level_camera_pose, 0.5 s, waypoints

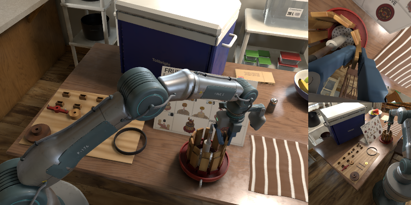R 302 796 662, 0 100 0, 100 0 8, 13. Base. Camera 1706, 2 67 74, 100 -2 0
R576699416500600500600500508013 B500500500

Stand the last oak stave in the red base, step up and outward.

R576703415500600500600500508000
